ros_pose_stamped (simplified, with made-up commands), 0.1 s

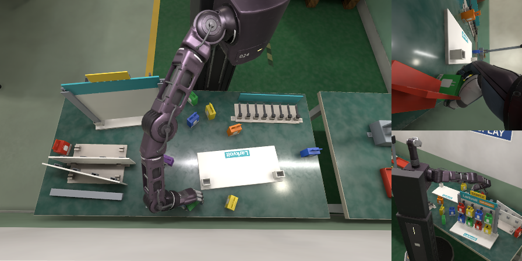R 493 -387 53, 56 15 -81, -26 97 0, 50, tips 13 6 105, 18 68 105, 3 69 105, -11 64 102, -23 65 92. Base. Camera 485 -410 920, -30 18 -94, 42 91 4
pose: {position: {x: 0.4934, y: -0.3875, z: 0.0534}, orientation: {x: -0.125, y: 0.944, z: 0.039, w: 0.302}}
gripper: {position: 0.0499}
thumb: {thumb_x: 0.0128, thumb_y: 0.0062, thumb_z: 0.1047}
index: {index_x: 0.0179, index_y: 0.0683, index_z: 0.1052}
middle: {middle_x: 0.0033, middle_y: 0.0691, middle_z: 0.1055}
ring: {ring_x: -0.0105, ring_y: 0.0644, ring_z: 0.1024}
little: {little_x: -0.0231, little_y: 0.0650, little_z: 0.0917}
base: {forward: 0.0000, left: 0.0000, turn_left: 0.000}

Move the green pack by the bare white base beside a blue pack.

pose: {position: {x: 0.4930, y: -0.3756, z: 0.0747}, orientation: {x: -0.125, y: 0.944, z: 0.040, w: 0.302}}
gripper: {position: 0.0349}
thumb: {thumb_x: 0.0135, thumb_y: 0.0142, thumb_z: 0.1046}
index: {index_x: 0.0178, index_y: 0.0632, index_z: 0.1052}
middle: {middle_x: 0.0033, middle_y: 0.0667, middle_z: 0.1054}
ring: {ring_x: -0.0104, ring_y: 0.0633, ring_z: 0.1023}
little: {little_x: -0.0231, little_y: 0.0648, little_z: 0.0917}
base: {forward: -0.0002, left: 0.0000, turn_left: 0.000}
